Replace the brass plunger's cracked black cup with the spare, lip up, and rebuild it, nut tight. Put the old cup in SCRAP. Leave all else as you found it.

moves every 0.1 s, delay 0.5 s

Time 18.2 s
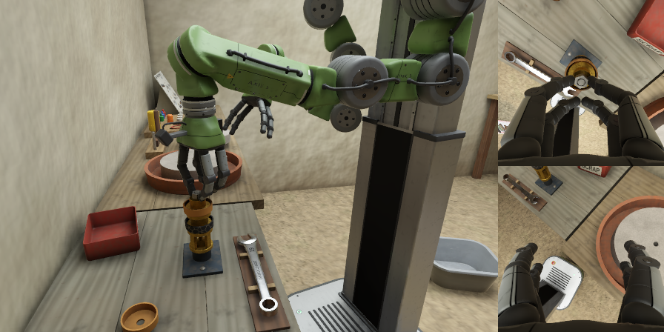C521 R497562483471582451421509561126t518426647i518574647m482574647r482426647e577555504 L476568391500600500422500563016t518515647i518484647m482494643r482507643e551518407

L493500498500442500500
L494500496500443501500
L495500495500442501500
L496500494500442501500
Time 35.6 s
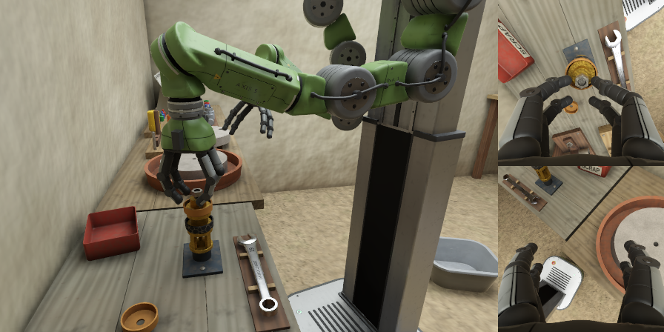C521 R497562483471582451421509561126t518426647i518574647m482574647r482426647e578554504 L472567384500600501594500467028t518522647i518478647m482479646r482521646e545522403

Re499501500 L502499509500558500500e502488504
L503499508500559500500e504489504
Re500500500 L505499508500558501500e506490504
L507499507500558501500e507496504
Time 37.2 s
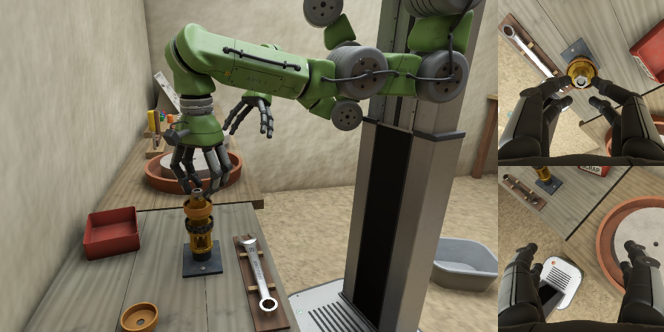C521 R497562483471582451421509561126t518426647i518574647m482574647r482426647e578554504 L476567392500600500416500554028t518522647i518478647m482479646r482521646e551514408

L501499502500489500500t500495500i500501500m500504500
L500499504500475500500t500500499m500504500r500496500
L498500505500459500500t500494497i500510496m500507497r500493497
L495500506500448500500t501488495i500520492m500514494r500486494
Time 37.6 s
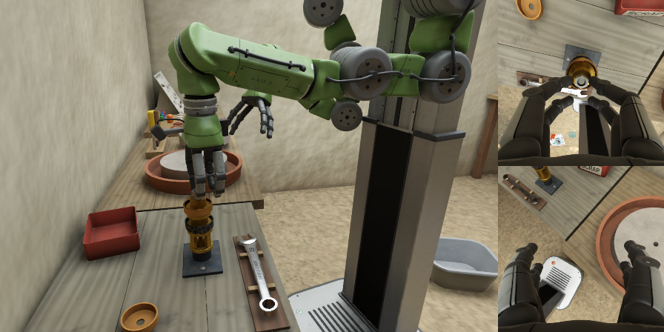C521 R497562483471582451421509561126t518426647i518574647m482574647r482426647e578554504 L478567389500600500469500595020t518518647i518482647m482482646r482518646e552514407

L494499505500443500500t501483492i500525488m500519490r500481490
L493499504500441500500i500524489
L492499502500441500500t500483493i500524489m500513494
L492499501500442500500r500488494
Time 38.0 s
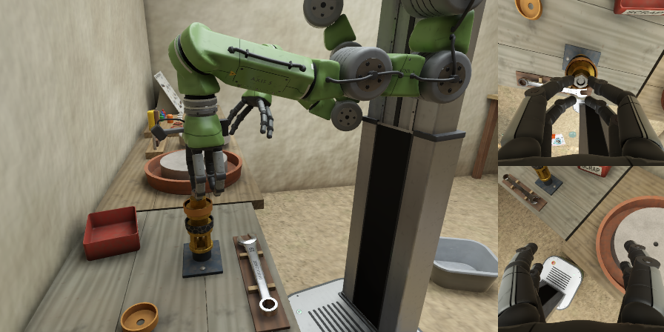C521 R497562483471582451421509561126t518426647i518574647m482574647r482426647e578554504 L478567390500600500459500591017t518515647i518482647m482486646r482514646e552515407

L492499499500442500500
L493499497500442500500
L494499495499442500500
L495499494499441500500
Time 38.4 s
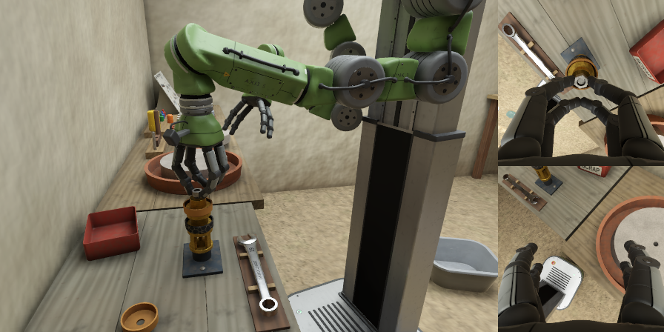C521 R497562483471582451421509561126t518426647i518574647m482574647r482426647e578554504 L476567392500600500410500544014t519515646i518485646m482494643r482505643e549519408

L496499493500441500500
L498499492500442500500
L500499492500442500500
L502499491500441500500
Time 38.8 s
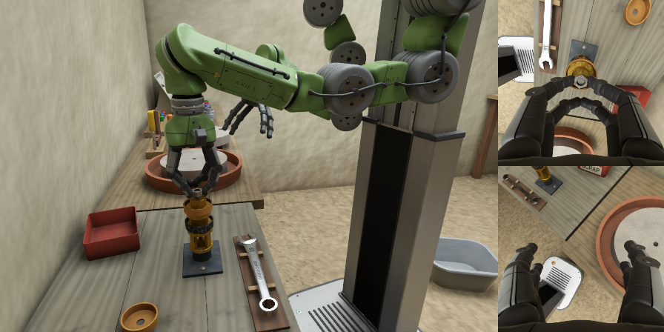C521 R497562483471582451421509561126t518426647i518574647m482574647r482426647e578554504 L472567392500600501407500463014t518514646i518485646m482494643r482505643e545522407

L503499492500441500500e499504496
L505499493500442500500e501500497
L507499494500442500500e504499498
Re500500500 L508499495500442500500e506499498
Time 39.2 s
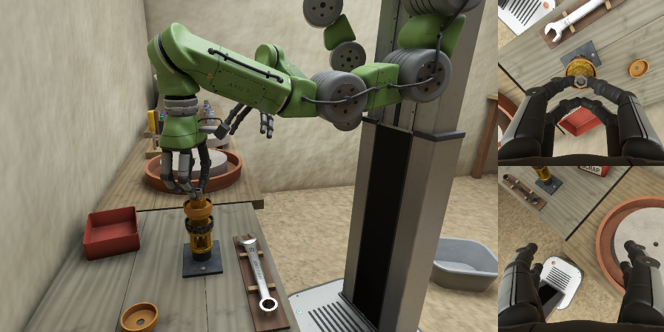C521 R497562483471582451421509561126t518426647i518574647m482574647r482426647e578554504 L469567389500600500466500406014t518514646i518485646m482494643r482505643e542525405

L509499496500441500500e506501499
Re499502501 L509499498500441500500e508499500
L510499500500441500500e507500501
Re499502500 L510499502500442500500e509498502
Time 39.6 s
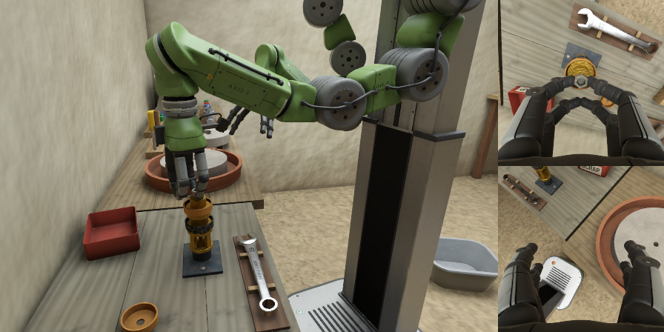C521 R497562483471582451421509561126t518426647i518574647m482574647r482426647e578554504 L470567385500600500557500418014t518514647i518485646m482494643r482505643e541527404

L509499504500442500500e508500503
L508499505500443500500t500487495i501518493m500509496r500491496e506504503
L506499505500452500500t500496499i500507498m500503499r500497499
L504499505500465500500t500501500i500499500m500499500r500501500
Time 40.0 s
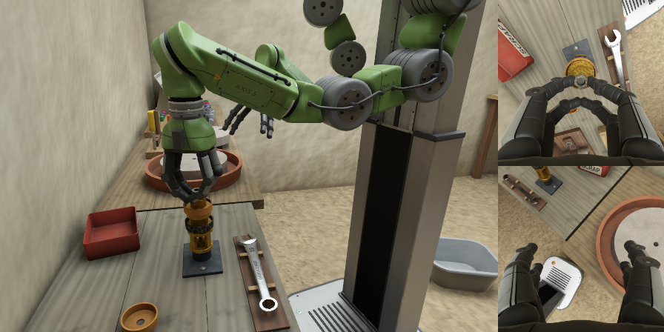C521 R497562483471582451421509561126t518426647i518574647m482574647r482426647e578554504 L473567383500600500599500488014t518515647i518485646m482494643r482505643e544527403

L502499503500481500500t500501500i500499500m500499500r500501500
Lt500502500i500498500m500498500r500502500
L501500500500499500500i500498500m500498500r500502500
Lt500505499i500495499m500493500r500507500
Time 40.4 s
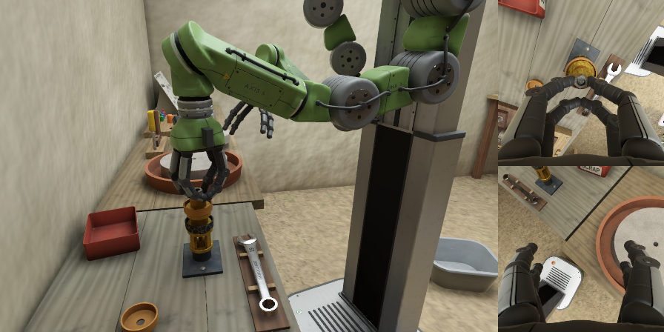C521 R497562483471582451421509561126t518426647i518574647m482574647r482426647e578555504 L477567385500600500576500565014t518514647i518485646m482494643r482506643e548528404

Lt500505499m500490502r500510502
Lt500503500i500498500m500490503r500510503
L501499500500502500500t500501500i500499500m500492503r500508503
L500499499500512500500
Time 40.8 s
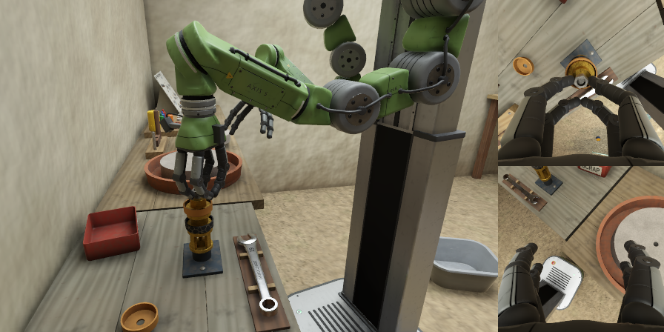C521 R497562483471582451421509561126t518426647i518574647m482574647r482426647e578555504 L478567386500600500551500586019t518517647i518482647m482492643r482508643e548530405

L498499497500525500500m500497501r500503501
L496499496500541500500
L495499496500552500500
L493500496500557500500m500499500
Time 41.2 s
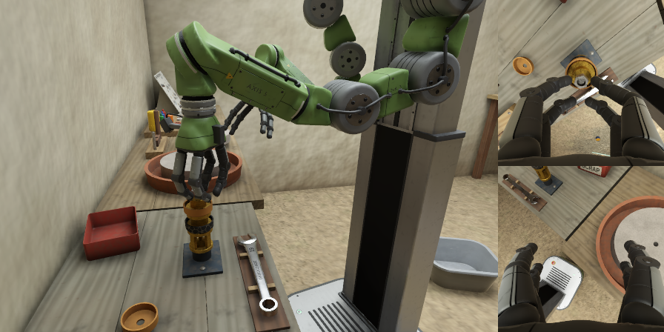C521 R497562483471582451421509561126t518426647i518574647m482574647r482426647e578555504 L478567386500600500550500586027t518522646i518478646m482484645r482516645e548530405

L492499498500558501500
L492499500500558501500e496487500
Re502498500 L493499502500558500500e496485501
L493499504500558500500e496486501
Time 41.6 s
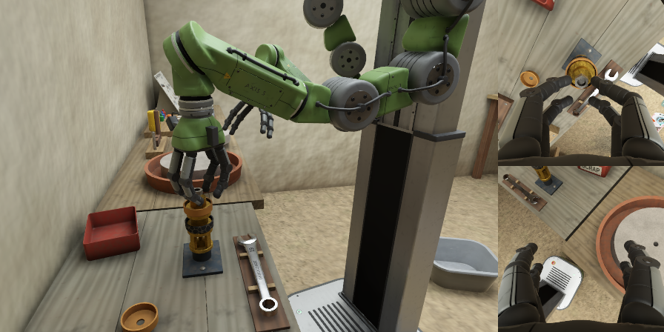C521 R497562483471582451421509561126t518426647i518574647m482574647r482426647e578555504 L477567385500600500576500564027t518522647i518478646m482479647r482521647e547528404

Re500500500 L494500506500558501500e497489502
L495498506500558501500
L497499507500558500500
L498499508500558500500
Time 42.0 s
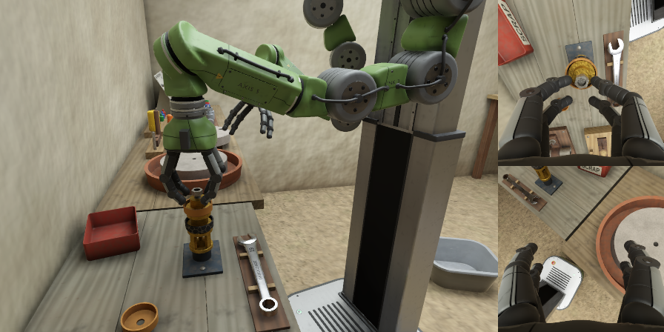C521 R497562483471582451421509561126t518426647i518574647m482574647r482426647e578554504 L474567384500600500600500498027t518522647i518478646m482479647r482521647e545523403

L500500509500558500500
L502499509500558501500
L504499509500558501500
Re499501500 L506499508500558500500e506489504
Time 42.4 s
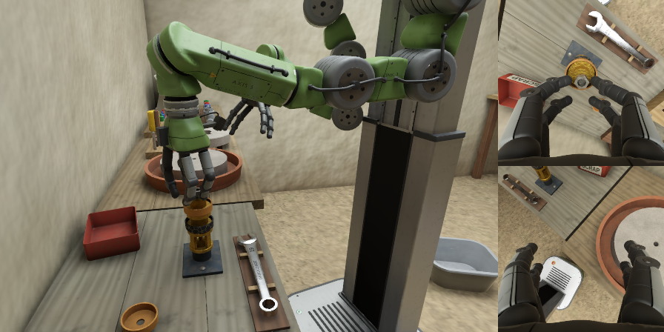C521 R497562483471582451421509561126t518426647i518574647m482574647r482426647e578554504 L470567386500600500557500418027t518522647i518478646m482478647r482521647e544518404

L507500507500558500500e506494503
L508499506500559500500e507498503
L509500504500559500500e507503502
L509499502500558500500e507503501
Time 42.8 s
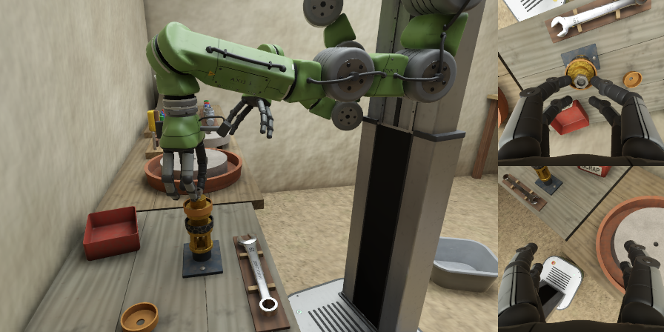C521 R497562483471582451421509561126t518426647i518574647m482574647r482426647e578554504 L469567389500600500476500403027t518522647i518478646m482478647r482521647e544514406

L510499500500557500500e507505501
L510499498500558500500e507504500
L509500496500558500500e506505499
L508499495500558500500e505503499
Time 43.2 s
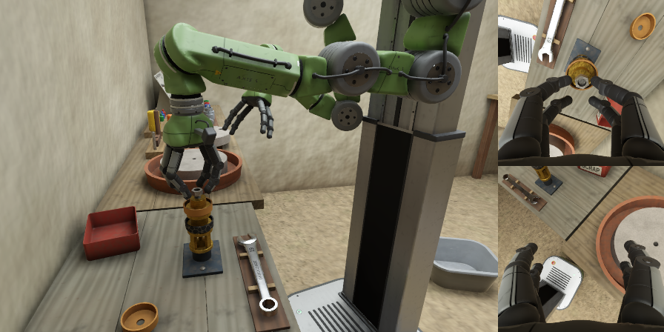C521 R497562483471582451421509561126t518426647i518574647m482574647r482426647e578554504 L472567392500600500412500453027t518522647i518478646m482478647r482521647e547512407

L507499494500557500500t500497500i500502500m500503500r500497500e504501498
L505499494500547500500t500495500i500508500m500505500r500495500e502501498
L503500496500535500500i500505500m500505500r500495500e501502498
L502500498500519500500t500495500i500505500m500505500r500495500
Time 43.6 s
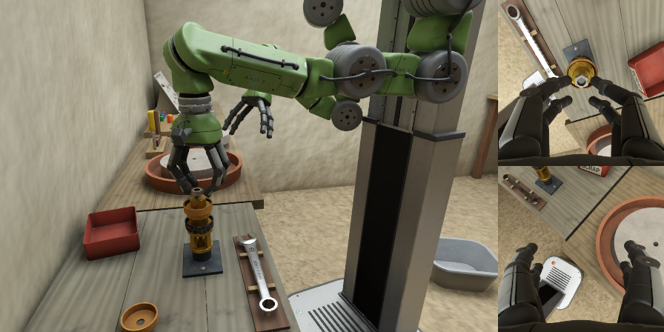C521 R497562483471582451421509561126t518426647i518574647m482574647r482426647e578554504 L475567392500600500406500534027t518522647i518478646m482478647r482521647e550514408

L501500500500505500500t500495500i500505500m500505500r500495500
L500499502500489500500t500499499i500502499m500502499r500498499
L499499504500475500500t500494497i500510496m500509496r500491496
L498500505500460500500t500488494i500518491m500516492r500484492
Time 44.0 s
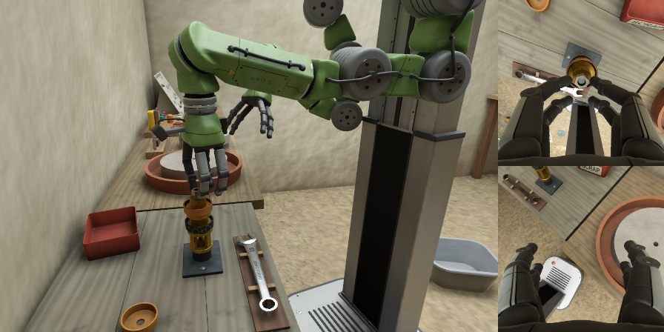C521 R497562483471582451421509561126t518426647i518574647m482574647r482426647e578554504 L478567390500600500451500587025t518520647i518479646m482479647r482520647e552515407

L496499506500449500500t500484493i500523489m500520490r500480490
L495499506500444500500i500522490m500514493r500486493
L494499505500444500500m500513494e492505500
L493498503500443500500
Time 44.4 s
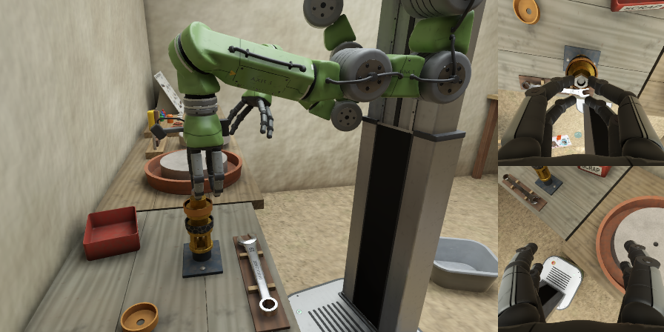C521 R497562483471582451421509561126t518426647i518574647m482574647r482426647e578555504 L478567390500600500467500594016t518516647i518484647m482486647r482514647e552515407

L492499501500443500500
L492499499500443500500
L493498498500443500500
L494499496499443500500
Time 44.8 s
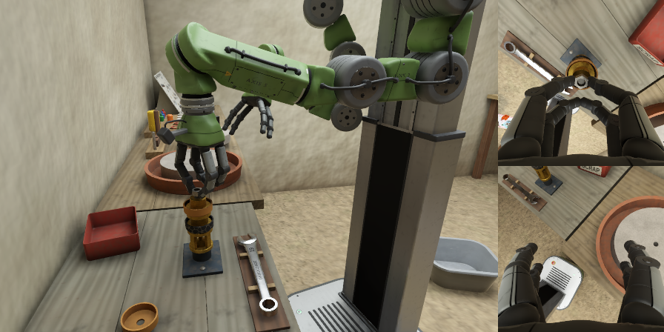C521 R497562483471582451421509561126t518426647i518574647m482574647r482426647e578555504 L476567392500600500415500553014t518515646i518485646m482494642r482505642e550519407

L494499494499443500500
L496499493500443500500
L498499492500443501500
L499499492500443500500
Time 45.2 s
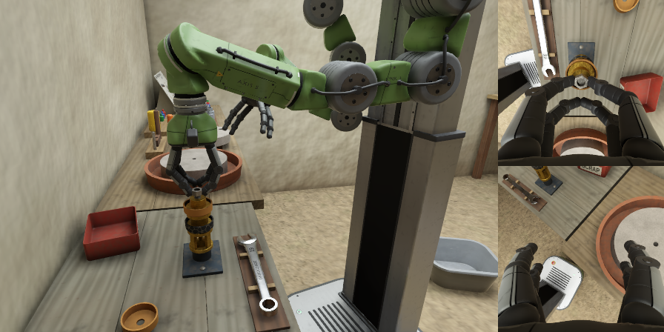C521 R497562483471582451421509561126t518426647i518574647m482574647r482426647e578555504 L473567392500600501401500485013t518515646i518485646m482494643r482505642e546521407

L501499492500443500500
L503499492500443500500e498502496
L504499492500443500500e501499497
L506499493500443500500e502499497
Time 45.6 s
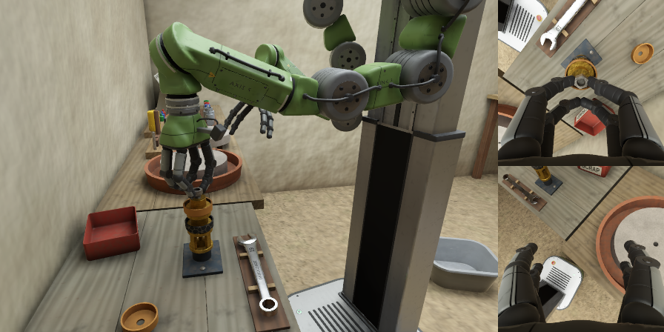C521 R497562483471582451421509561126t518426647i518574647m482574647r482426647e578555504 L470567390500600500453500412013t518515646i518485646m482494643r482505642e542524406

L507499494500443500500e503500498
Re500500500 L508499495500443500500e506498499
L509499497500443500500e506498500
Re500501500 L510499499500443500500e507498501
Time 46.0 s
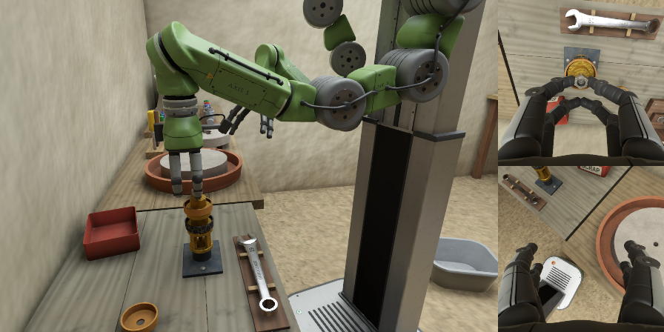C521 R497562483471582451421509561126t518426647i518574647m482574647r482426647e578554504 L470567387500600500533500405013t518515646i518485646m482494643r482505642e541527404

L509499501500445500500e506500501
L508499502500453500500e505501501
Re500501500 L506499502500465500500e505497501
L504497501500481500500
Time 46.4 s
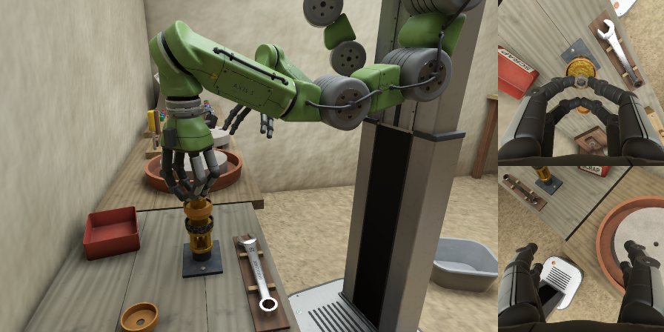C521 R497562483471582451421509561126t518426647i518574647m482574647r482426647e578554504 L472567384500600500592500460013t518515646i518485646m482494643r482505642e543527403

L502495501
L501494500500499500500
L501494500
L501495500
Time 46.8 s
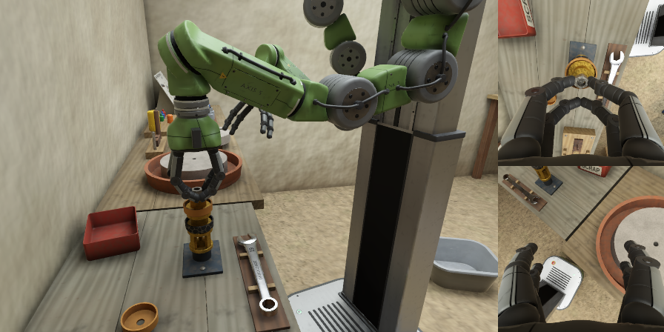C521 R497562483471582451421509561126t518426647i518574647m482574647r482426647e578554504 L475567384500600500594500534013t518515646i518485646m482494643r482505642e546527404

hold
hold
hold
L500493503500504500500
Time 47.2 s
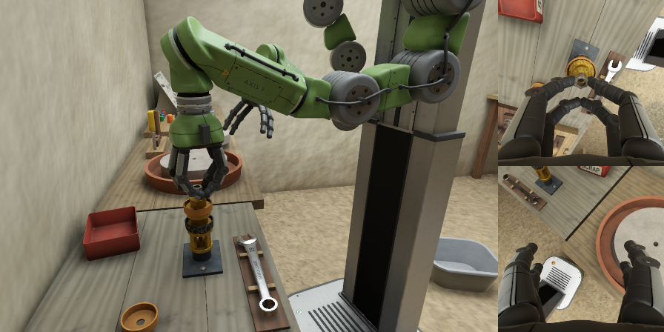C521 R497562483471582451421509561126t518426647i518574647m482574647r482426647e578554504 L476565384500600500587500550013t518515646i518485646m482494643r482505642e547525404

Re499501500 L499488507500508500500e499486503
L497489515500514500500e499486506
L495495523500521500500e498492509
Re500500500 L493501529500531500500e497496511
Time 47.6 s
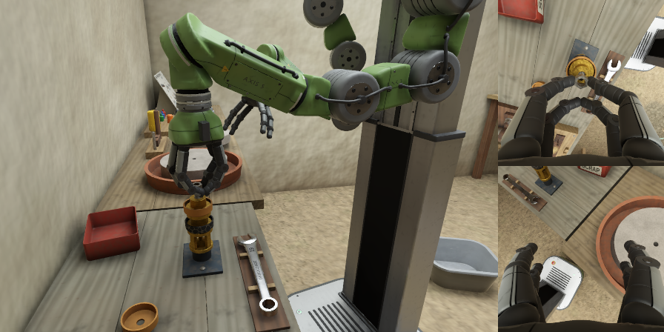C521 R497562483471582451421509561126t518426647i518574647m482574647r482426647e578554504 L476564384500600500587500550013t518515646i518485646m482494643r482505642e547525404

L492507531500540500500e497499512
L492512532500544500500e497501512
L492515531500546500500e497502512
L492519530501546500500e497503511
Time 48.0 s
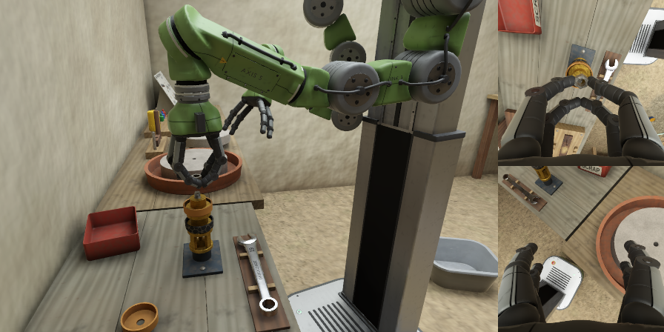C521 R497562483471582451421509561126t518426647i518574647m482574647r482426647e578554504 L475561387500600500592500540013t518515646i518485646m482494643r482505642e547521405

L493521529501547501500e497504510
L493523527501546501500
L494525525500546501500
L494526523500547501500
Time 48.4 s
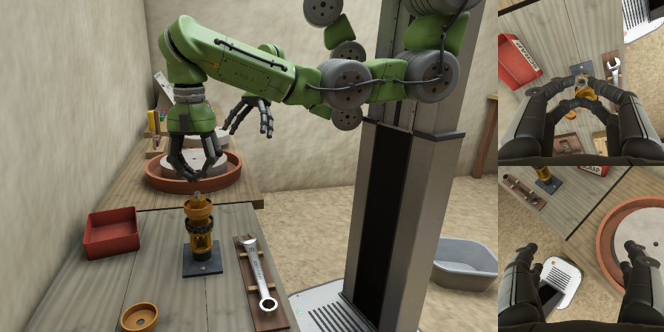C521 R497562483471582451421509561126t518426647i518574647m482574647r482426647e578554504 L471564401500600500598499480013t518515646i518485646m482494643r482505642e545520410

L495528521500546501500
L496530518500546500500
L497531516500546500500
L498531512501543501500
